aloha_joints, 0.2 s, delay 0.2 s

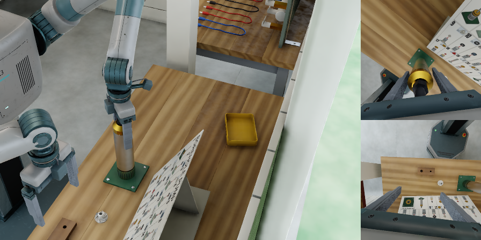R joints 119 53 -100 108 -70 97 -126, 542 -313 266, 0 0 -100, 0 100 0, 128. L joints 132 11 -127 108 -52 58 123, 522 21 191, 0 0 -100, 79 -61 0, 74. Torso joints 586. Base. Camera 1119 -796 1221, -32 65 -69, 89 46 2
[2.310, 0.190, -2.223, 1.879, -0.902, 1.008, 2.152, 0.58, 2.074, 0.932, -1.743, 1.885, -1.217, 1.701, -2.191, 1.00, 0.586, 0.000, 0.000, 0.000]

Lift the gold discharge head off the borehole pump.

[2.172, 0.271, -2.031, 1.877, -1.063, 1.178, 1.238, 0.58, 2.075, 0.932, -1.742, 1.885, -1.216, 1.702, -2.191, 1.00, 0.585, 0.000, 0.000, 0.000]
